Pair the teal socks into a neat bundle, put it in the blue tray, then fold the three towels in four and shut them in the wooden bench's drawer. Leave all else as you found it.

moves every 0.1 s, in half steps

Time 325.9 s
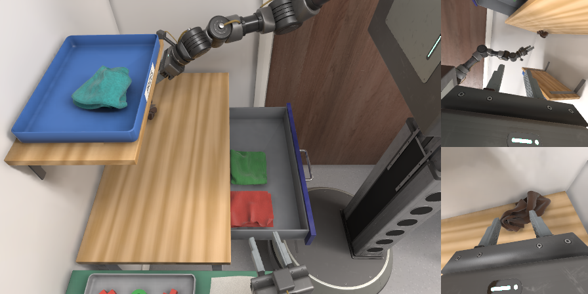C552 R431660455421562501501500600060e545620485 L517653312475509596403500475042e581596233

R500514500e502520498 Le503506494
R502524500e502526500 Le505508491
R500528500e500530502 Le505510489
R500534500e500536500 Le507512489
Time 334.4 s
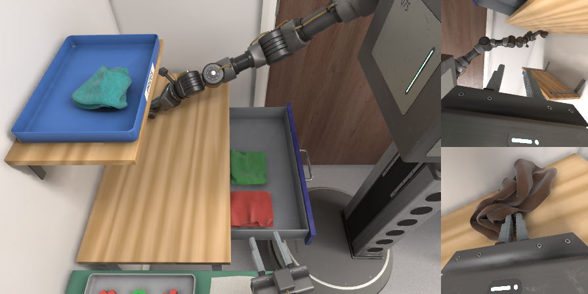C552 R423694458420558513520506598008e539641471 L517653312475509596403500475042e585603227

hold
hold
R500506500
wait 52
R502502500 L500498500
R502492500e501492494 L500488500e500488500
R500476500e501474492 L498472500e498472500
R500458500500500500495e500460498 L500456500e498458500
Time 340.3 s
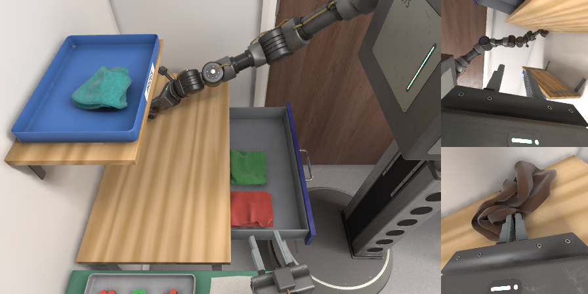C552 R423692458420559513520506598006e539639471 L516650312475509596403500475042e585600227

R500446502e501456506 L502446502e502452498
R502448502e501458506 L502448502e502452498
R500456500e500458502 L500456500e500458500
R500520500e496496486 L498518500e497510506
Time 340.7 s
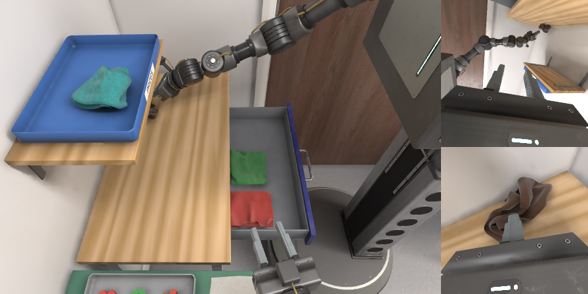C552 R423681458420559513520506598000e539629472 L517639312475509596403500475042e585590227

Re500530496 L500538500e498536502
Le506524495
hold
hold
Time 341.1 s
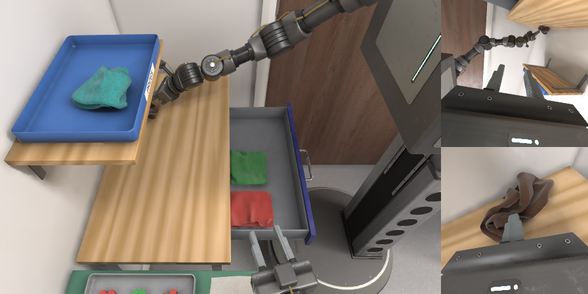C552 R423686458420559513520505598000e539634472 L516644312475509596403500475042e585595227

R502498500500500500540
R500500498500500500540
R498502498500500500540
R500502500500500500535
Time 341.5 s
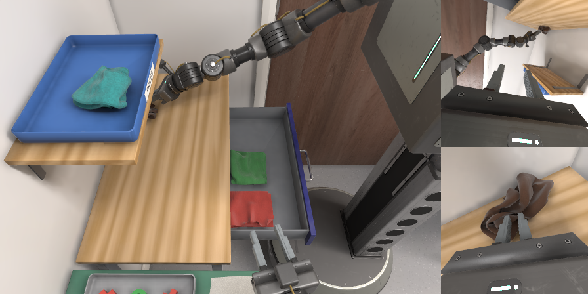C552 R423686458420559513520506598023e539634471 L517644312475509596403500475042e585595227

hold
hold
hold
hold
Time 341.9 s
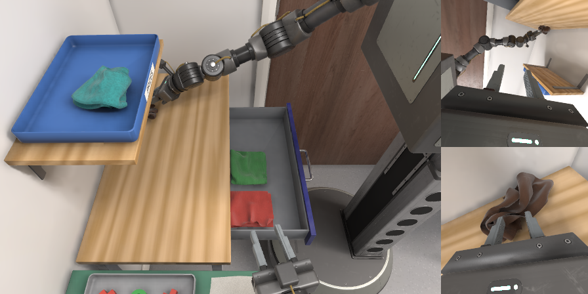C552 R423686458420559513520506598044e539634471 L517644312475509596403500475042e585595227

hold
hold
R500500502497502494500
R502502502494504487497
R504504502494506481500
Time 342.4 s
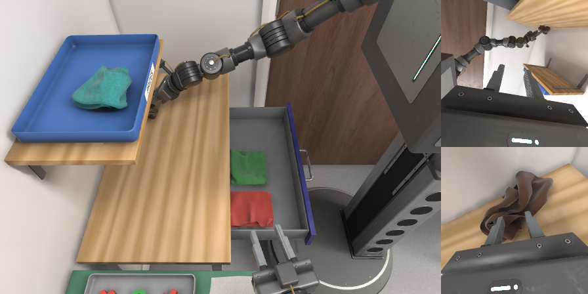C552 R423686458423562513522506597044e538633471 L517644312475509596403500475042e585595227

R508508501493508477500
R508508503493508475500
R509508505491508475497
R508508503491508475500
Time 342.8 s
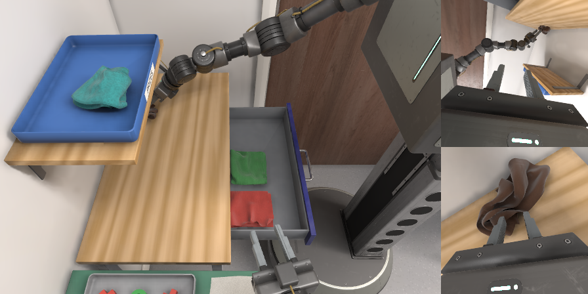C552 R425688459436575513528507596038e534629468 L517644312475509596403500475042e585595227

R508508503491508477500
R504504504494508479500
R504504502494506483500
R502500500497502490500
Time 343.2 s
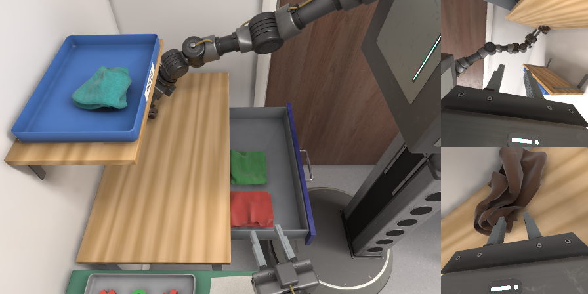C552 R426689459449585512535508594038e528624464 L517644312475509596403500475042e585595227

R502500500500500496497
R500500500500500500497
hold
hold
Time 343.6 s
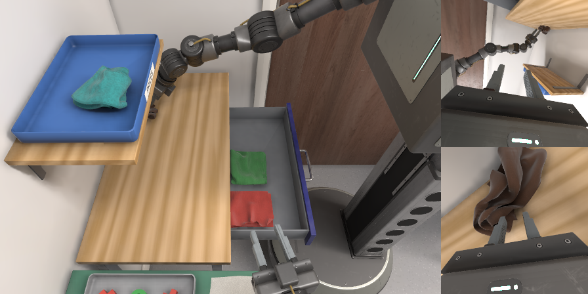C552 R426689459450586512535507593035e527623464 L517644312475509596403500475042e585595227

hold
R502498500 L500498500
Re502510502 Le500500498
Re502516504 Le502504496
Re503522506 Le504508496
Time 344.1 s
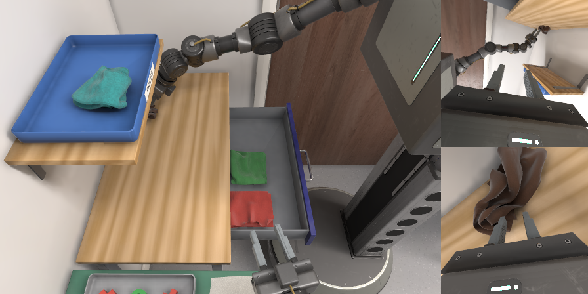C552 R426689459450586512535507593035e528625464 L517644312475509596403500475042e586595227

R498498500e501528508 Le505510493
Re501534508 Le505512493
Re501538510 Le507512491
Re501538508 Le507514493
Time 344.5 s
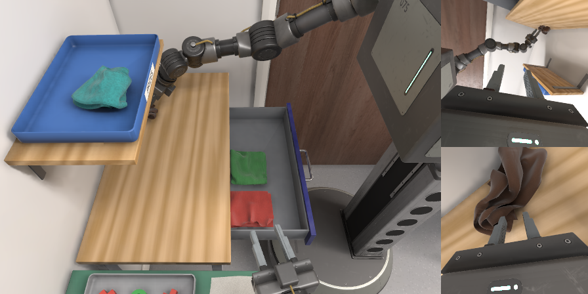C552 R426689459450586512535507593035e528632466 L517644312475509596403500475042e587597225

R500498502e499538506 L500498500e507514493
Re498536504 Le507514493
Re496536504 Le505516493
R500500500e496536502 Le508516495
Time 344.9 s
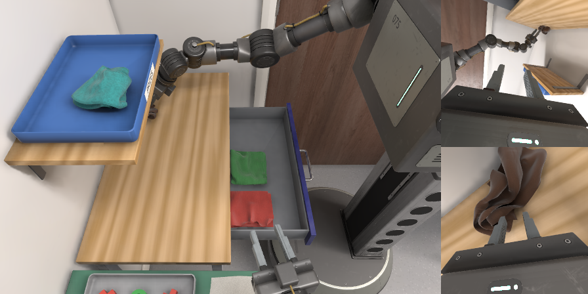C552 R426689459450585512535507593035e528640467 L517644312475509596403500475042e588601224

Re496532500 Le506516495
Re496526498 L500500500e506512495
R500500500e496520498 Le504510498
Re498516498 Le502508498
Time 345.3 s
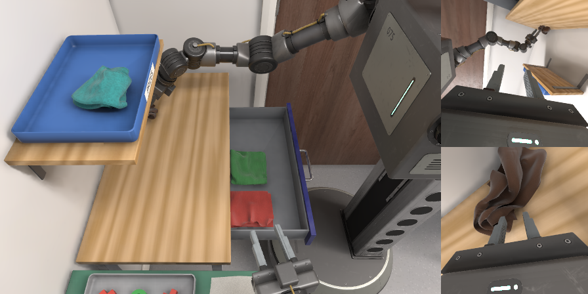C552 R426689459450586512535507593035e528646467 L517644312475509596403500475042e589603223

hold
hold
hold
hold
R500504500498500496500
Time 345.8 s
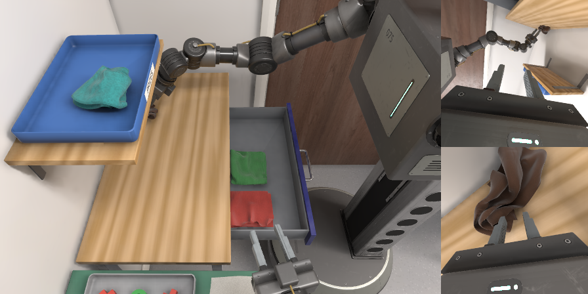C552 R426689459450586512535507593035e527647467 L517644312475509596403500475042e589604223

R502504500495500490496
R502504500495498489500
R502504498494498487494
R502506498493500487500
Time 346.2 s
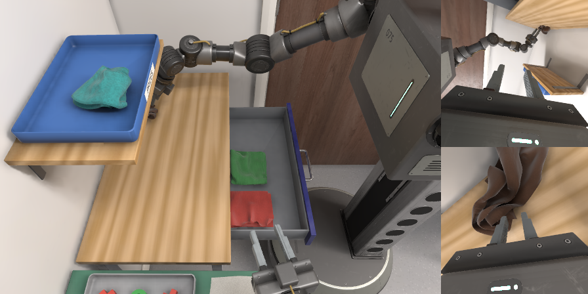C552 R426690459457590508535508593029e524643465 L517644312475509596403500475042e589604223

R502506498493500487500
R502508500493498487500
R502508498493498489500
R500510500495498492500
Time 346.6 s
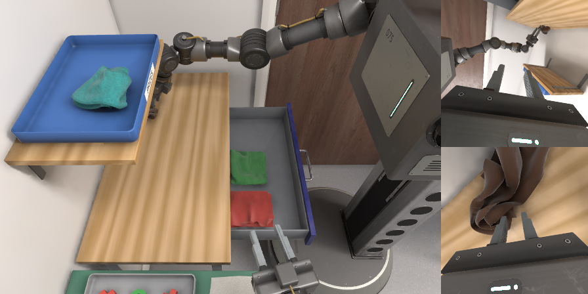C552 R427692459465594503535510593029e520637463 L516644312475509596403500475042e589604223

R498510500497500494497
R494510503
R492510503500500496500
R494508503
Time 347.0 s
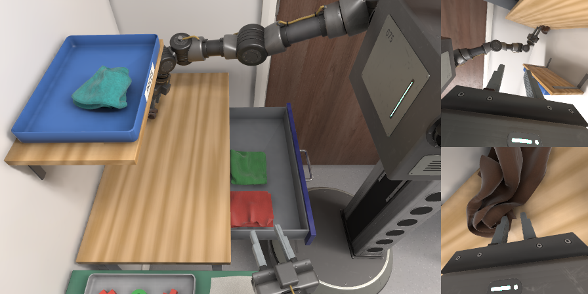C552 R426694459468595501535510593026e517632462 L517644312475509596403500475042e589604223

R496504502
R498502502498500500500
hold
hold
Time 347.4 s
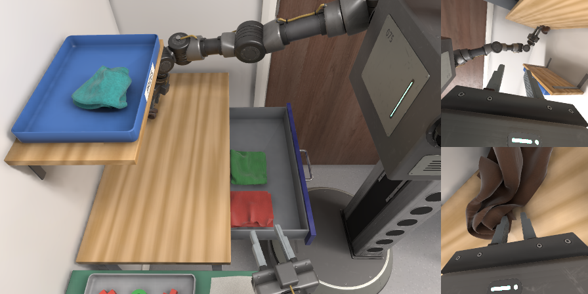C552 R425695459469595500535511593026e516630462 L517644312475509596403500475042e589604223

hold
R500502500
R500504500
R500506498
R500504498498500500497
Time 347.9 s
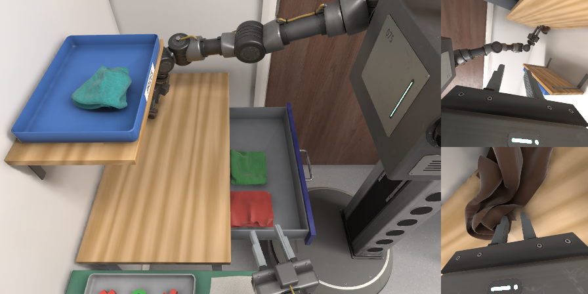C552 R425695459469595500535511593026e516630462 L517644312475509596403500475042e589604223

hold
R500502498498500500493
R500502496496500500500
R499500494496500502497
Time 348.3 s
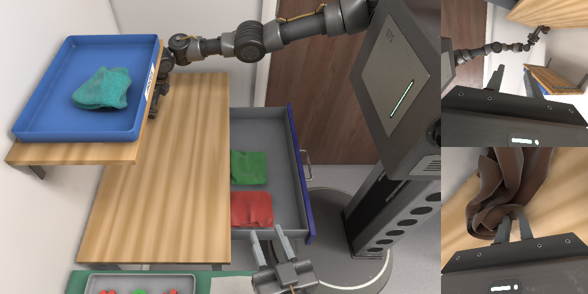C552 R425696459468595499535513593019e516630462 L517644312475509596403500475042e589604223

R499500494
R498500496498500500496
R498500496496500500500
hold
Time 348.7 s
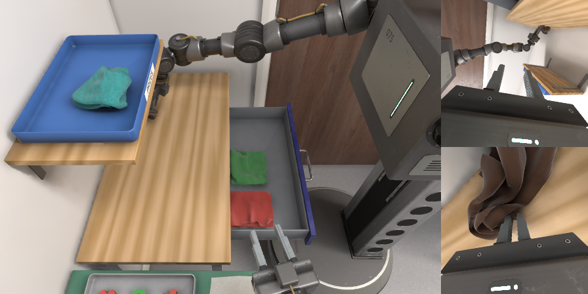C552 R424696458468595497535515593012e516630461 L517644312475509596403500475042e589604223

hold
R500500500
hold
hold
R500502500504500500500
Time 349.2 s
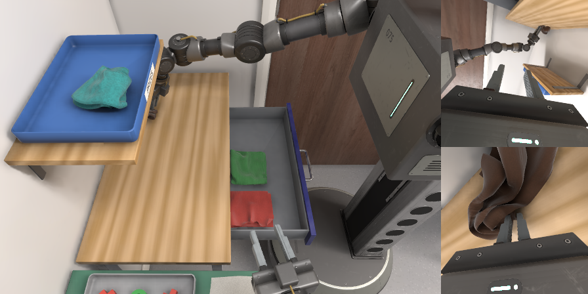C552 R424696457467594496535515593012e516630462 L517644312475509596403500475042e589604223

R500502500510500497500
R500502500513500494500
R500502500513500494497
R500502500
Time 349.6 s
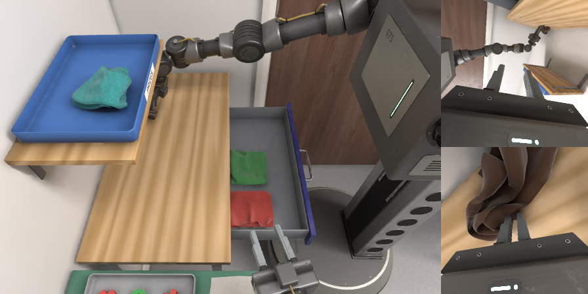C552 R424696457470595505535506593009e515628459 L517644312475509596403500475042e589604223

R500502500504500498496
L500500502
R500504500502500500497
R500504498
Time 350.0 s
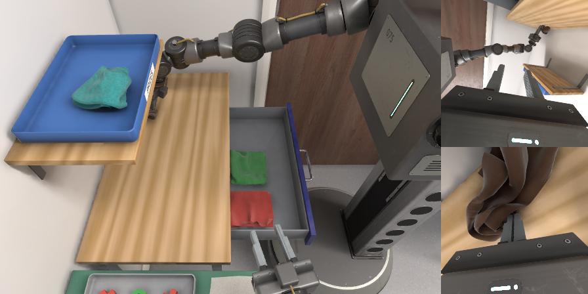C552 R424696457471595506535504594002e514627458 L517644312475509596403500475042e589604223

R500502498
hold
R500502498
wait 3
R502502498502500500500
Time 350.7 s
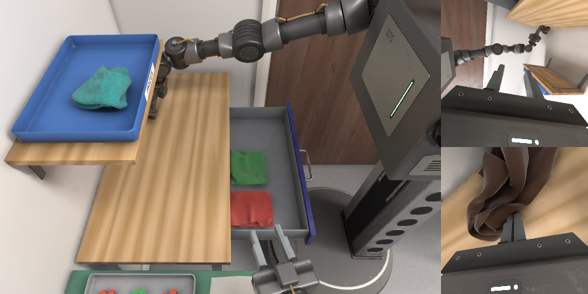C552 R424696457471595507535504594002e514627457 L517644312475509596403500475042e589604223

R502500498502498502500
R504496498503498506500
R504492498503498510500
R504488498504496514500
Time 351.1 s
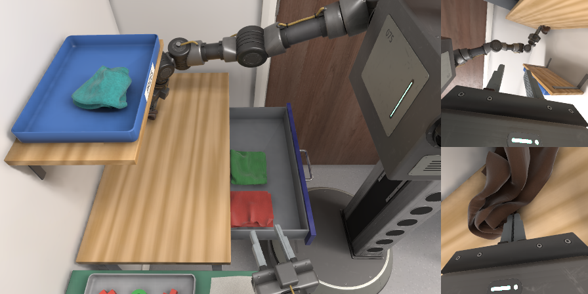C552 R425695456466594509533504594002e517633460 L517644312475509596403500475042e589604223

R506484495502494516500
R510484495502494520500
R511484495502494522500
R519482492503492524500
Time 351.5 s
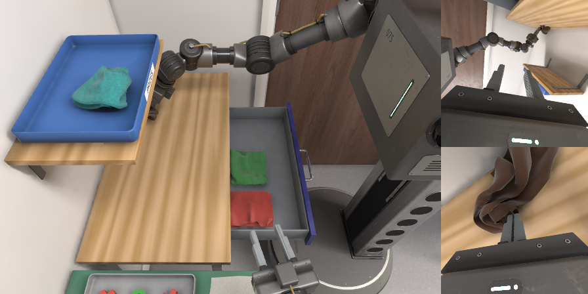C552 R427691455452587509528506596002e525645465 L517644312475509596403500475042e589604223

R525478491503490524500
R529472491503490524500
R529464493503490524500e550546531
R528458495503490524500e545540529
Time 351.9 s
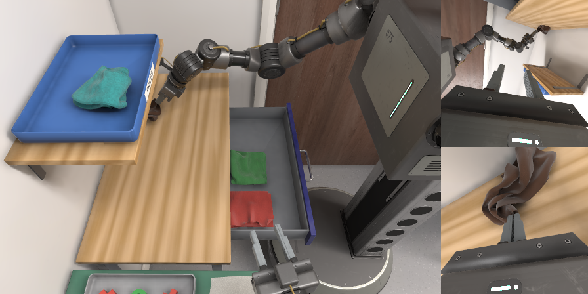C552 R433684453437577507520508598002e536656472 L517644312475509596403500475042e589604223

R528458497500492522500 L500500500
R531460493498490520500
R534468484494488517500
R538474476492486515500
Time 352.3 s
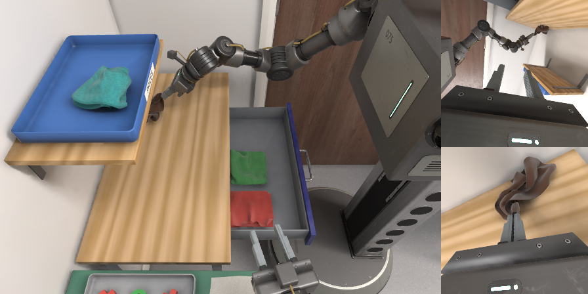C552 R440676451426568499511513599002e545662477 L517644312475509596403500475042e589604223

R541478467489484513500
R544480463487484509500
R544478457483482508500
R541472451481480506500e513518472
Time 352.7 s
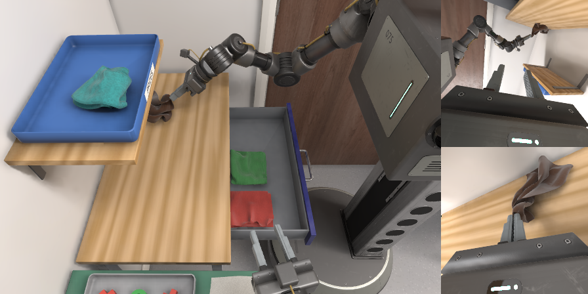C552 R448672444423562486499522598002e552668475 L517644312475509596403500475042e589604223

R540466443478480504500
R541458437476478503500e491496491
R547454434476474501500e485480526
R551454436475472497500e482466558
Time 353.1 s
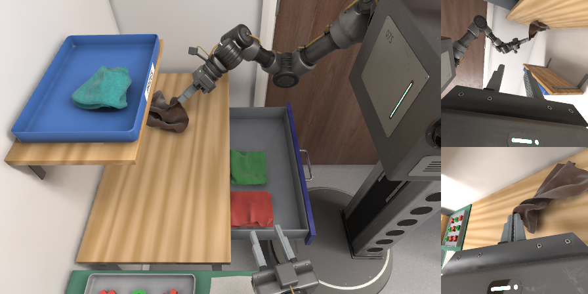C552 R459663429426555461481539590002e552668474 L517644312475509596403500475042e589604223

R557458437475472493500e484458572
R560464441474474487500e483454568
R558468443476476485500e484454558
R551472450478480482500e485460544
